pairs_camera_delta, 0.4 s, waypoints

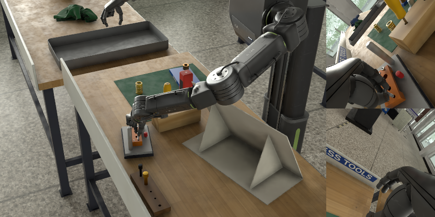R -218 -372 1970, 1 83 56, -98 12 -17, 45, tips 12 10 104, 20 68 105, 6 68 105, -9 34 56, -18 33 50. L -90 87 1678, -6 82 57, 27 56 -78, 4, tips 11 -31 104, 20 -46 105, 5 -48 105, -8 -34 52, -18 -34 47. Base. Camera 1093, -1 -83 -56

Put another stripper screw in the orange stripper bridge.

R: position x=+0 y=+0 z=-1 rotation rx=+0.2 ry=+0.2 rz=+0.2 grip=-1 thumb thumb_x=+0 thumb_y=+0 thumb_z=+0 index index_x=+0 index_y=+0 index_z=+0 middle middle_x=+0 middle_y=+0 middle_z=+0 ring ring_x=+0 ring_y=+0 ring_z=+0 little little_x=+0 little_y=+0 little_z=+0 | L: position x=+0 y=+3 z=+2 rotation rx=+0.0 ry=-0.3 rz=+0.3 grip=-4 thumb thumb_x=+2 thumb_y=-4 thumb_z=-1 index index_x=-1 index_y=+3 index_z=-1 middle middle_x=+0 middle_y=+1 middle_z=+0 ring ring_x=+0 ring_y=+0 ring_z=+1 little little_x=+0 little_y=+0 little_z=+0 | base forward=+0 left=+0 turn_left=+0.0
